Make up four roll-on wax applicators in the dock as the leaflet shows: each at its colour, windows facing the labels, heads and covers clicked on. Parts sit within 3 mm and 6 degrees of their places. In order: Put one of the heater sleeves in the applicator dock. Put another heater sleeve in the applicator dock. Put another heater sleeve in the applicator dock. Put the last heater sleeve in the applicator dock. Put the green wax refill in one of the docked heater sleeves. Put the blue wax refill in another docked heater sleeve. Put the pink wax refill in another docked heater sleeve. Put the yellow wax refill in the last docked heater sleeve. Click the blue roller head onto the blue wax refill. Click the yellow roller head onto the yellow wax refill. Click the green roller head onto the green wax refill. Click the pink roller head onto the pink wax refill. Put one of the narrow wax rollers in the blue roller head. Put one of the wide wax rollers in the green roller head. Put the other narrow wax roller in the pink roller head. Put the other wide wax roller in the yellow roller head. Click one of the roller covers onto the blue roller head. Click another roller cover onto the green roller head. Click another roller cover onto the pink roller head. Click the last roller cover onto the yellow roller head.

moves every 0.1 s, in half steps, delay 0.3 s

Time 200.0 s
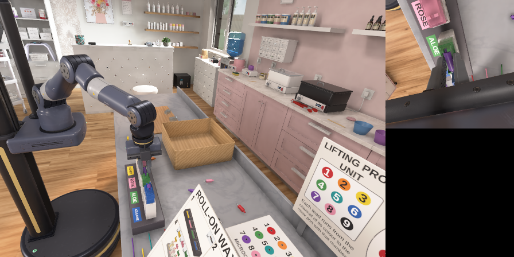C528 R469625390499600503594500535019e402548435

R498470505
R495446513498500501500
R483436546496500500500
R472438585494498496516
R465454606492498497500
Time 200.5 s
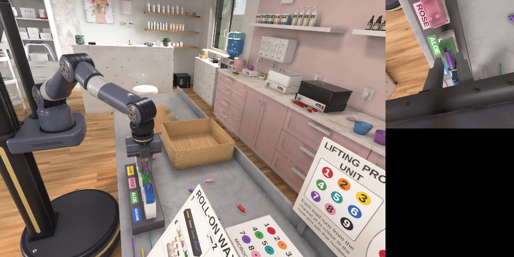C528 R469621391499600503594500535024e402547436

R462476614492500497500
R461492617492500497500
R461498617492500497500
R462504619490500498500
R462506619489500496500
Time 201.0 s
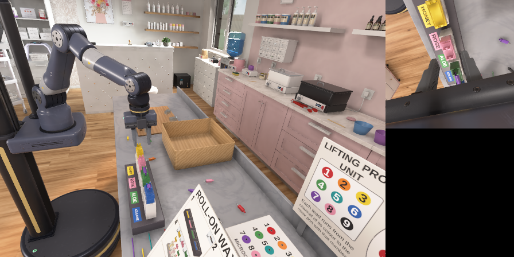C528 R461609416502600496593500536040e391525452

R461510617489498496500
R461512617489498496500
R461514617489500496500
R462516614488500495500
R463518616488498495500
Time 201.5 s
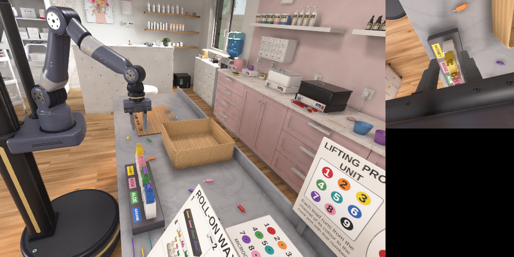C528 R450612448505599486593500537040e378512471

R463518616489498496500
R464520613489500496500
R463522611488500495500
R462522614487500495500
R462522614488500497500
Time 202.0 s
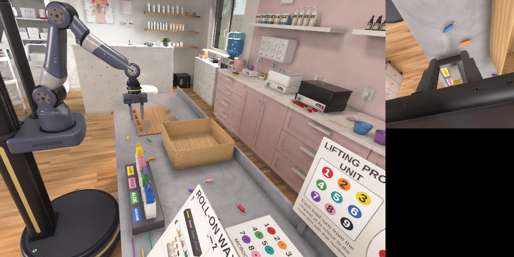C528 R440616480511596474593500538040e370507485

R464522613489500496500
R464524613488500495500
R464524613488498495500
R463524611489498496500
R465524611489500496500
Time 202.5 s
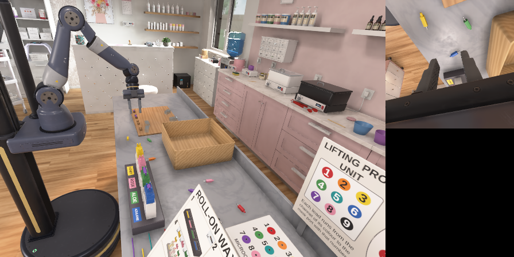C528 R430623511515591462593500538040e370509500

R464524613489500496500
R464524613489500496500
R463526611491500495500
R463528611491500495500
R465528611492500497500
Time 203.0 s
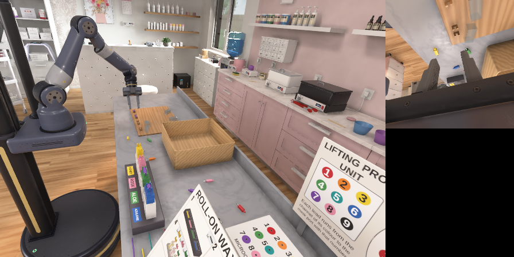C528 R420629543520585452592500539040e371518522

R465530611492498497500
R465532611492498497500
R464536609494500496500
R468540598495500498500
R477542571
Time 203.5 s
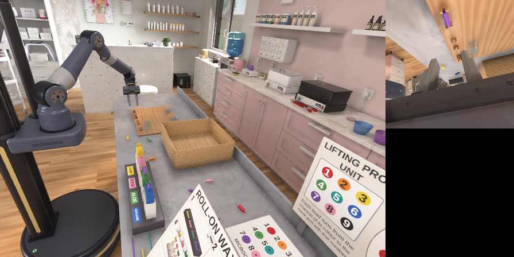C528 R410637574524580444592500539040e368535546

R488538539499500498500
R495522513
hold
hold
hold
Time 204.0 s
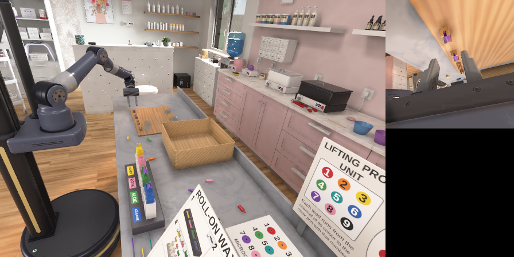C528 R403647595525577441592500539040e365557561

hold
hold
R500498496
R502498495
hold
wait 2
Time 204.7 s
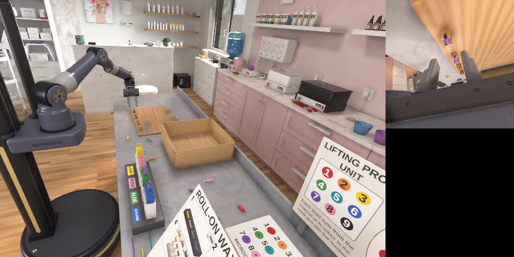C528 R403648594525577441592500539040e365558561

R502520495500500500486
R504538494
R503540496
R502530499500500500500
R501516497
hold
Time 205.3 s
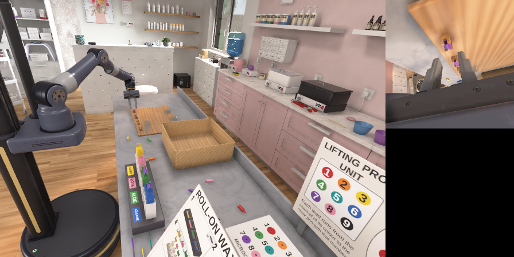C528 R404652594525577441592500539026e366561562

hold
R499498498500500500474
hold
hold
R498500496
